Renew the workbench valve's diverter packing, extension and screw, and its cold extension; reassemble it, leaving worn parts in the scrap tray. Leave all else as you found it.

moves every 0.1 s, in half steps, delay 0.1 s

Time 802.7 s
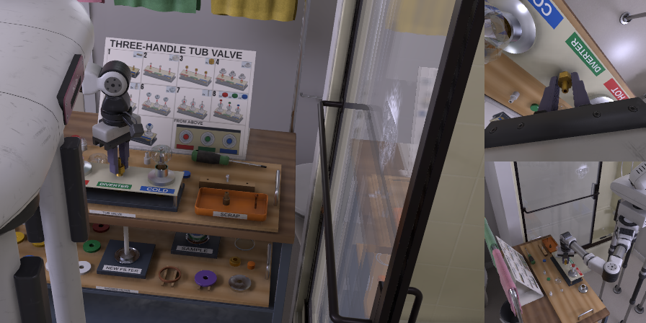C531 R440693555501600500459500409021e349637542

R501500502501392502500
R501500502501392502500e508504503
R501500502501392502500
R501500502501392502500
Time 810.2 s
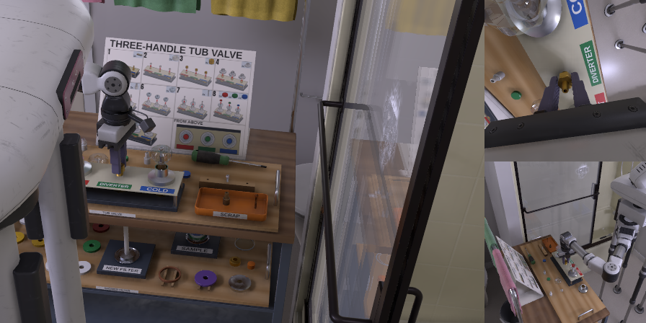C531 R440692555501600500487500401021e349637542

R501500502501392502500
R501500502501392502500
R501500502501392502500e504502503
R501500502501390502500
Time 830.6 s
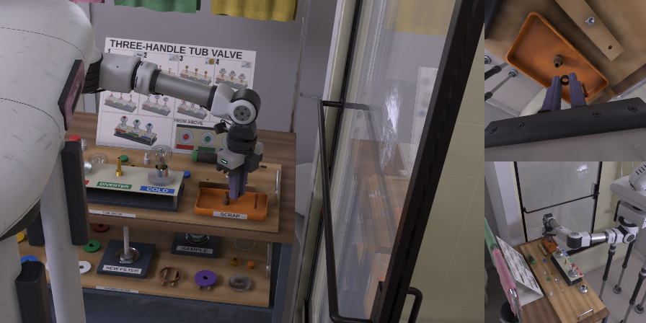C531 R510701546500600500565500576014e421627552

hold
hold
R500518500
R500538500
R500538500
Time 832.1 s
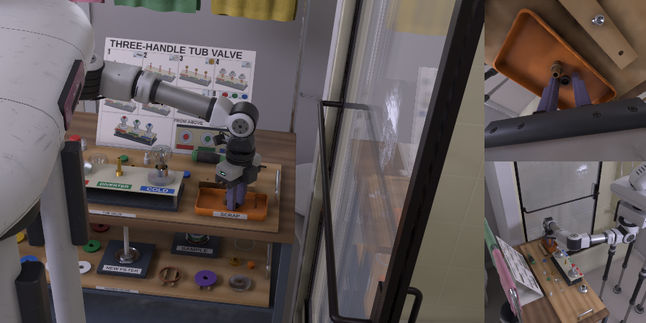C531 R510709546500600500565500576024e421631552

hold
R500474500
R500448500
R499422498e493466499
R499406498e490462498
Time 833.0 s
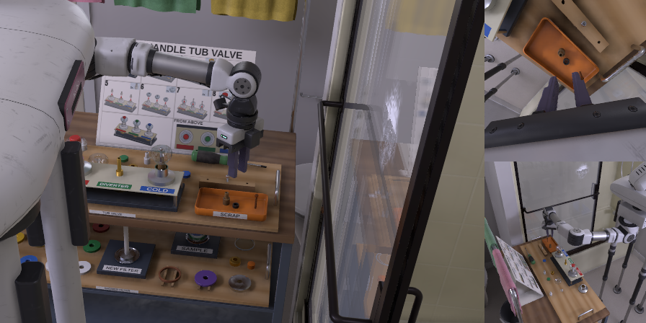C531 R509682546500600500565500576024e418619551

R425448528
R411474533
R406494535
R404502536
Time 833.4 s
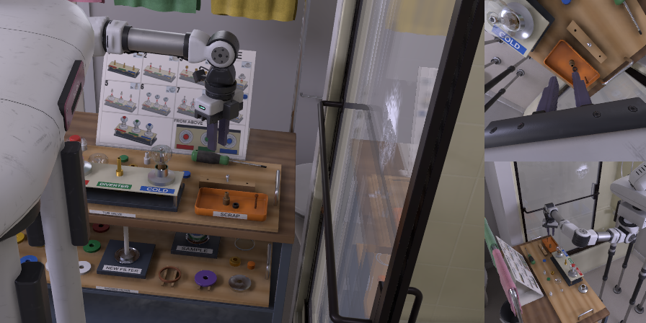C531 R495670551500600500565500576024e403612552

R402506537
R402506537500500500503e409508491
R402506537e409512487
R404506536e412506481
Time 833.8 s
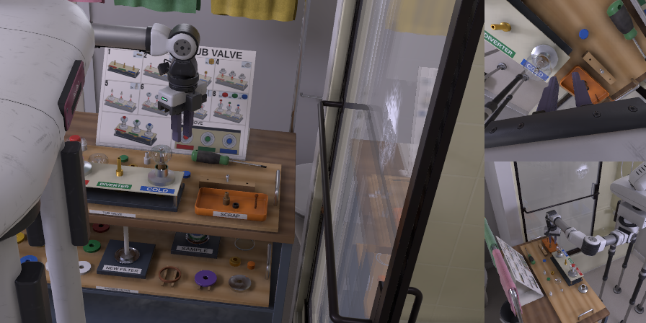C531 R474671560501600500565500576024e383612551

R404504536e417506476
R404504536e420508473
R401504535e422508469
R401504535e425506466
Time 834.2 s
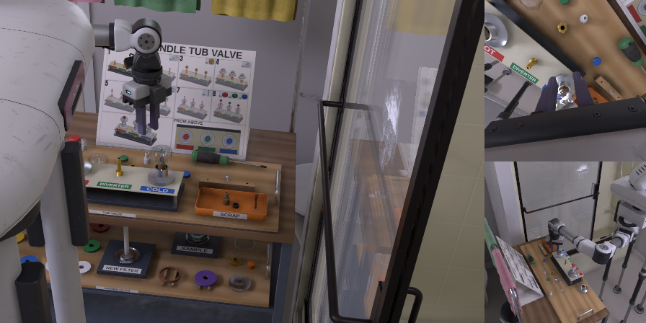C531 R453672568501600500565499576027e364614547

R402504537e431508465
R404506536501500502503e435510463
R404506536
R404506536
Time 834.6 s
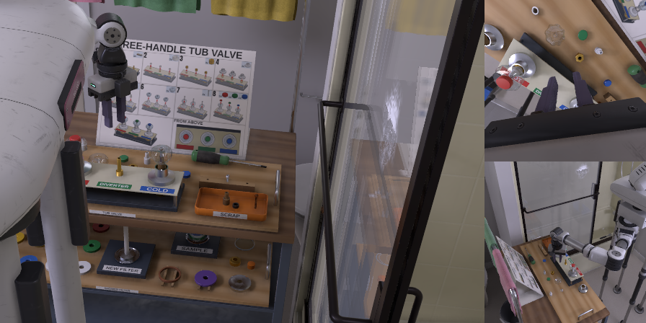C531 R429673577500600501565499576027e345616537

R406516535500500500500
R411532533
R427556529
R446578522
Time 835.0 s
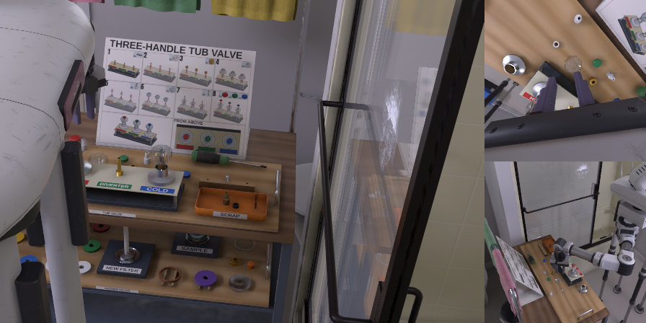C531 R412677584500600500565499576030e337619531

R472590511
R488590504
R498572501
R500550500500500500500
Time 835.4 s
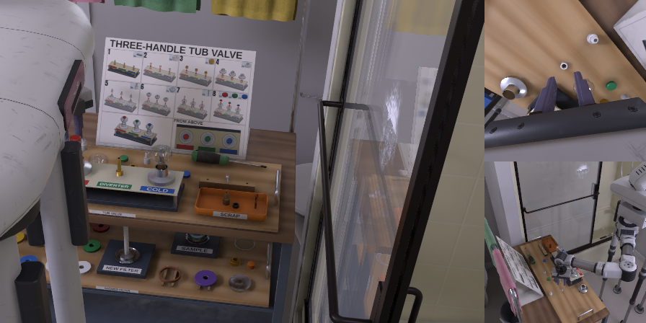C531 R404695587500600500565500576030e334628529

R500526500
hold
hold
hold
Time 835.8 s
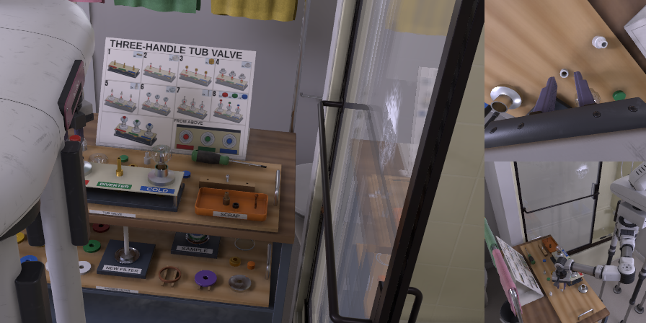C531 R404702587500600500565500576030e334631530

hold
R501520497
R500540496e497528499
R500542496
R499532498
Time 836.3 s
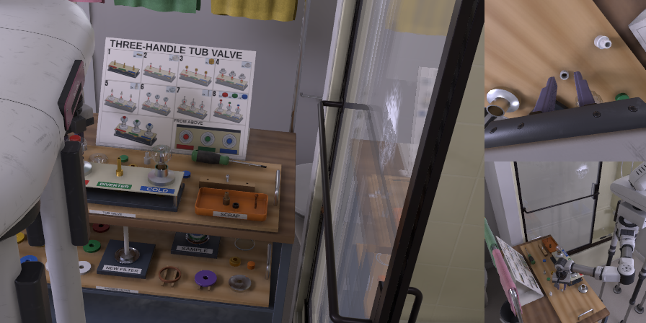C531 R404707586500600500565500576030e334635530

R500516500
hold
R500502500500500500497
hold
hold
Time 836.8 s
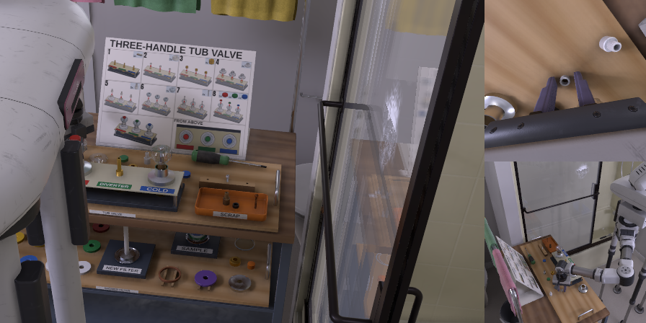C531 R404710586500600501565500576030e334636530

hold
hold
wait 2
R499502498500500500497
hold
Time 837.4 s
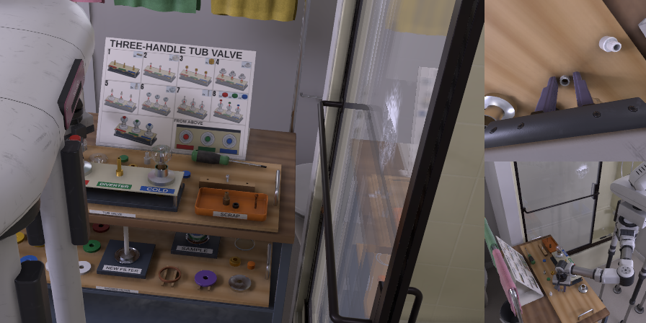C531 R404710586500600501565499576024e334636530

R500502500498500501497
hold
R500502500500500500497
hold
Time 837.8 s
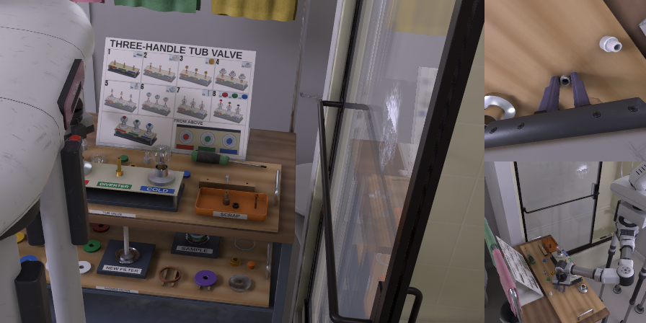C531 R404710586500600500565500576018e334636530

R500502500500500500497
hold
R500502500500500500497
hold
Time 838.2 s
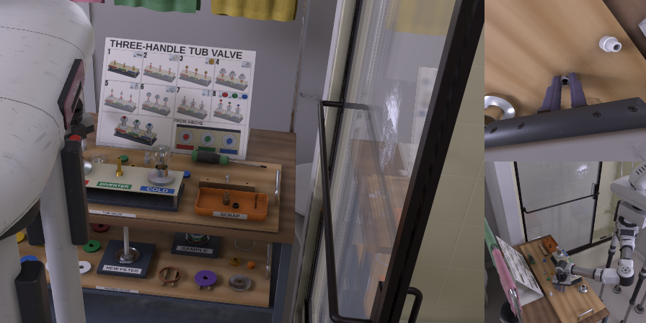C531 R404710586500600501565500576014e334636530

hold
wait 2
R500478500
R500450500
R500420500
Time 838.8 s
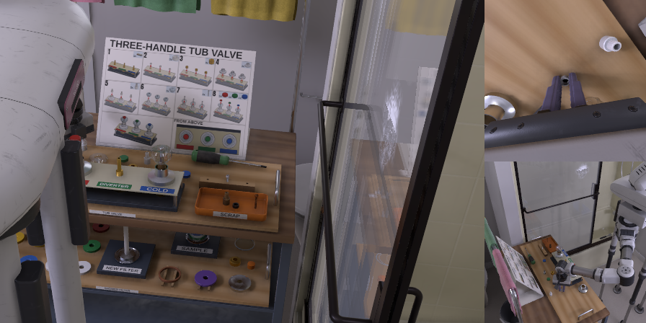C531 R404707586500600500565500576014e333634529

R501404497
R505398496
R513400489
R531414473
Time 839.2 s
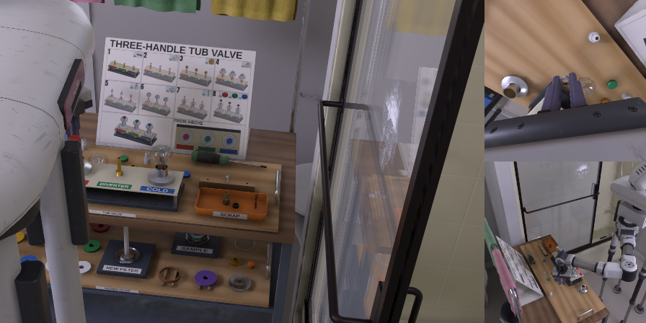C531 R404686586500600501565499576014e333623528

R552434457
R568466444
R576492436498500501500e527492523
R579506434e532502529
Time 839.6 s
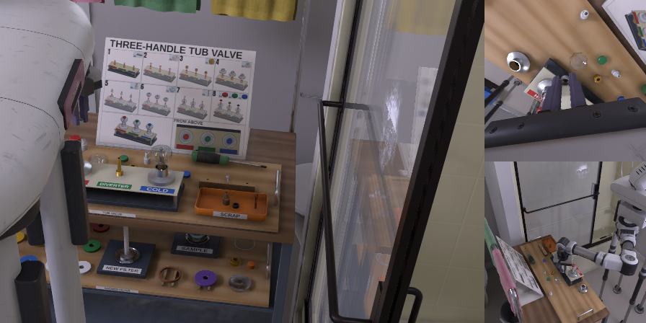C531 R414675577500600501565499576014e336617530

R577510435
R576512436
R571512441
R557508452
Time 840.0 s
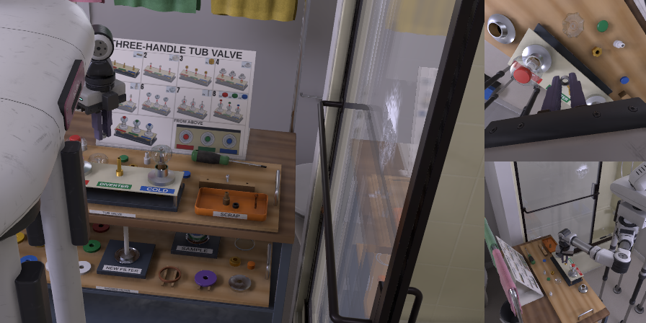C531 R431676563500600500565500576014e344616536

R538504468
R519502484
R506502495
hold
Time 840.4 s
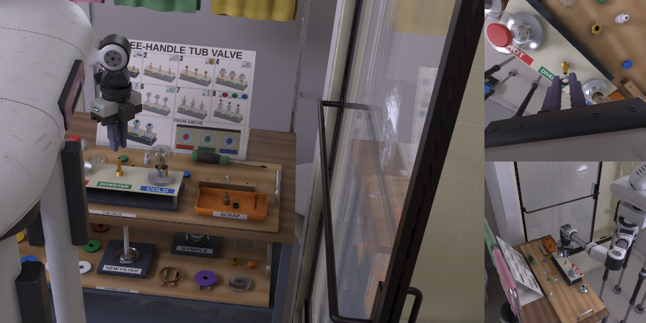C531 R440678555500600500565500576014e350615540

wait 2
R500502500
R500506500
R500510500
R501512502
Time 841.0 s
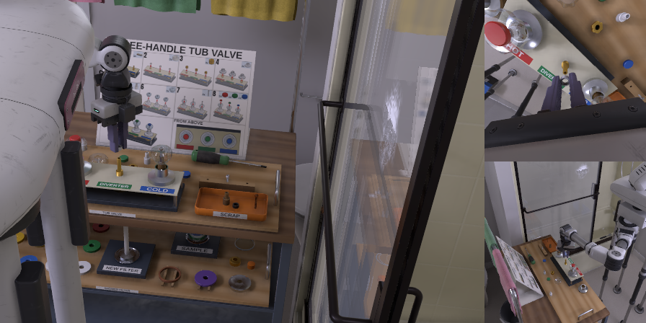C531 R440678555500600500565500576014e350616540

R500512500
R498512501
R498512501
R500512500
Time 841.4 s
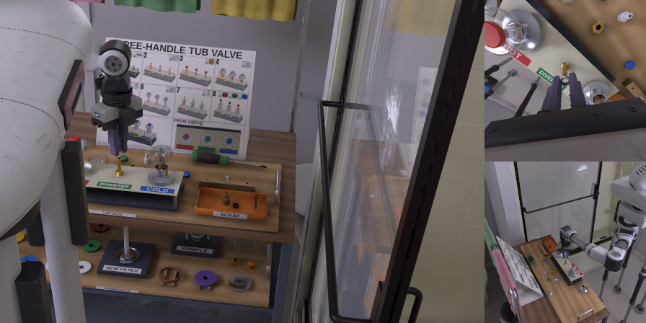C531 R440681555500600500565500576014e350617540

R500512500
R500510500
R500510500
R500512500
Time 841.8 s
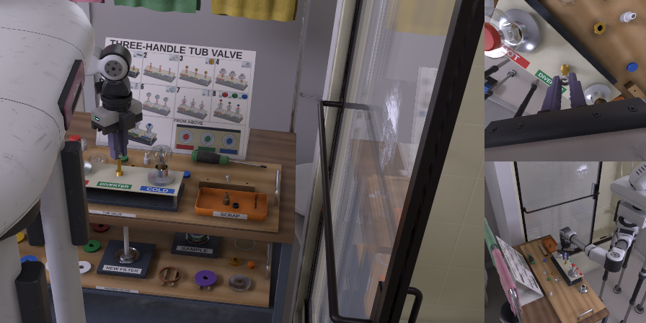C531 R440683555500600500565500576014e350618540

R500512500
R500512500
R500512500
R500512500
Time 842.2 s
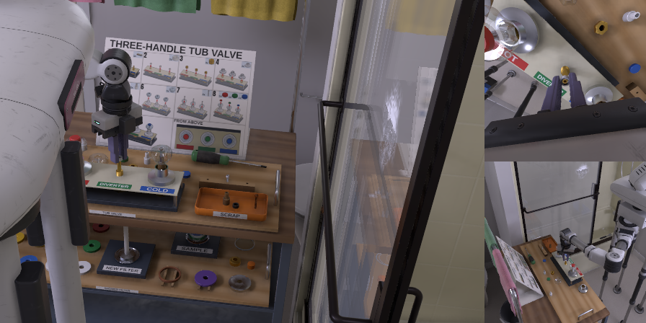C531 R440686555500600500565500576014e350619541

R500512500
R500512500
R500510500
R500510500
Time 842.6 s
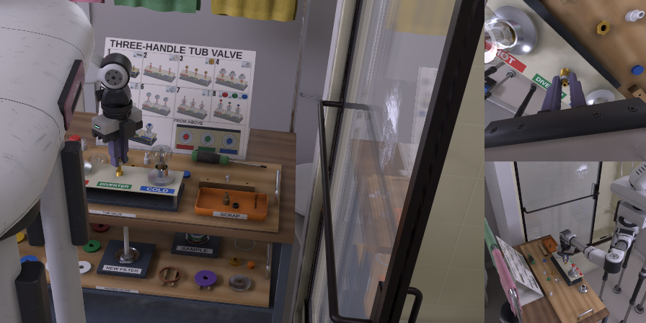C531 R440689555500600500565500576014e350620541

R500512500
R500512500
R500512500
R500512500
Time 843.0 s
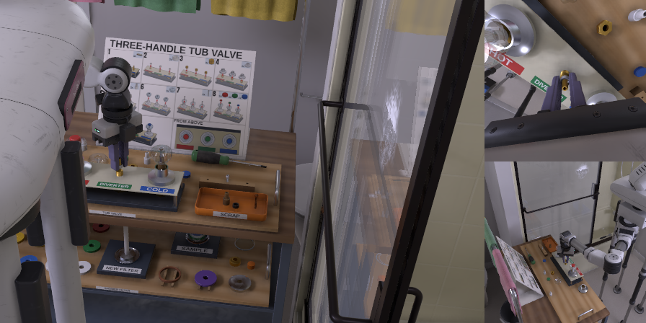C531 R440691555500600500565500576014e350622541

R500512500
R500508500
hold
hold
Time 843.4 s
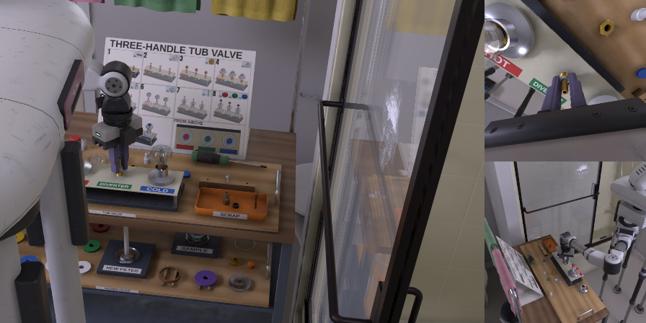C531 R440693555500600500565500576014e350622542

R500500500
hold
hold
hold
R500500500500500500510
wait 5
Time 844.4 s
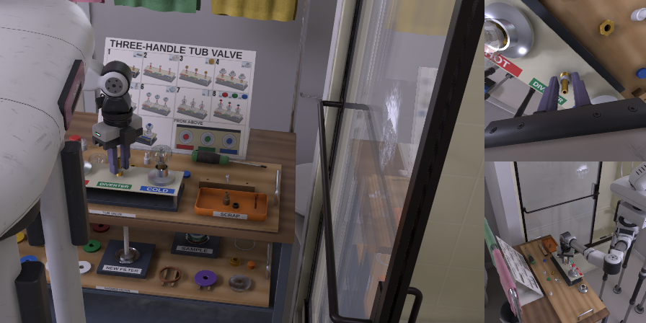C531 R440693555500600500565500576024e350622542

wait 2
R500480500
R501456502
R501432502500502500500
R502422508500506500503
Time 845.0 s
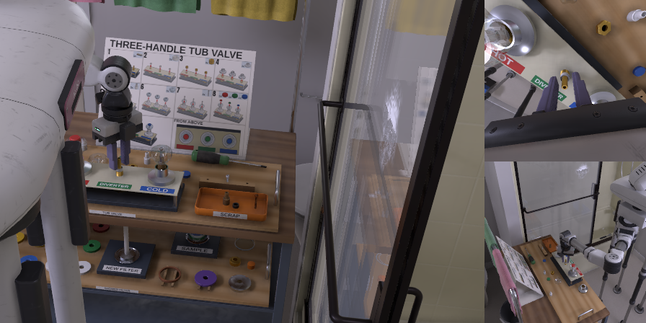C531 R440687555500600500565500576024e350618541

R503446525500516500500
R506486544500526500506
R508526556500532500500
R509548558500534500500
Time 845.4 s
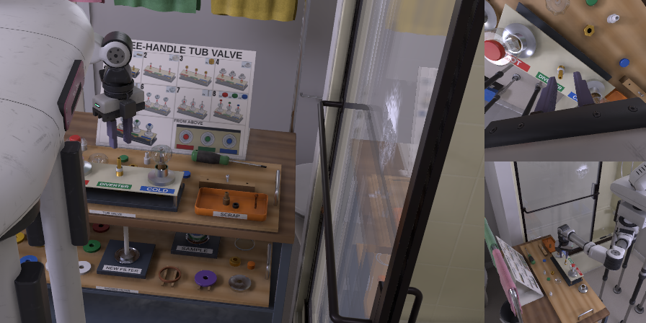C531 R440678560500600500573500568030e351616541

R508558556500534500500
R507560555500532500505
R506556553500530500500
R505552551502528499500
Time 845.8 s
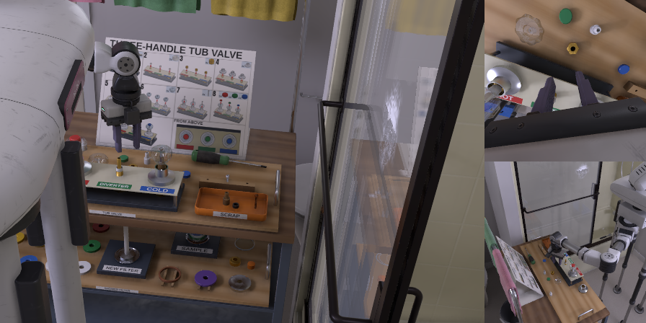C531 R442689573500600500588500548035e356623545

R504546536502520499500
R503536519500512500500
R501520506
hold
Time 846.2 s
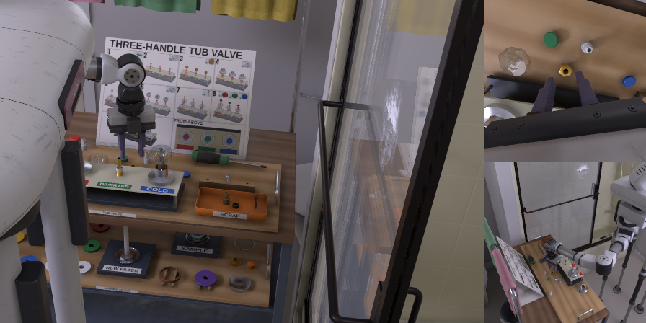C531 R443699580500600499594500533035e359629547

hold
hold
hold
R500520500
R500538500
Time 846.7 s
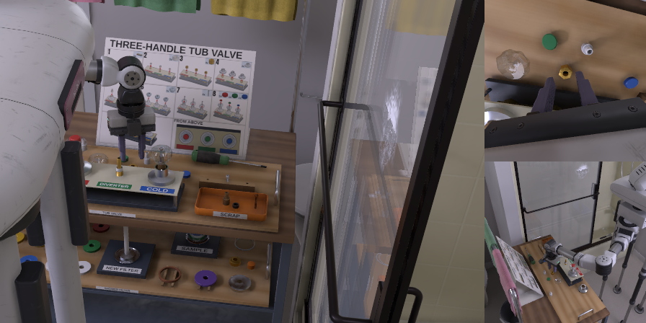C531 R443700581500600500594500533035e359630547

R503542501
R501536502
R500520500
hold
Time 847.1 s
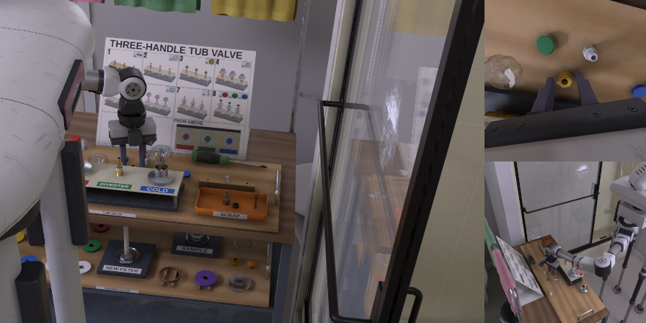C531 R444708581500600500594500533035e360634548

hold
R500500500500500500481
hold
hold
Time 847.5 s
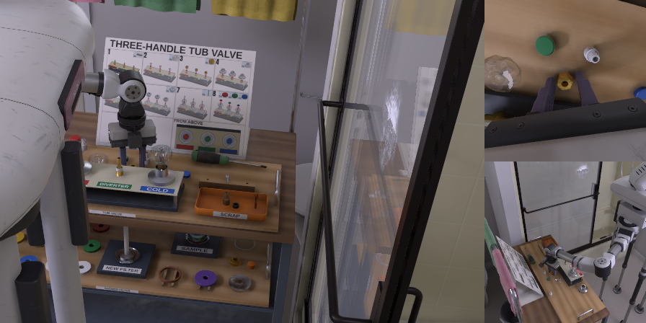C531 R443709581500600500594500533034e360634548

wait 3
R500500500500500500494
hold
hold
R499472498
R500444496500496500500
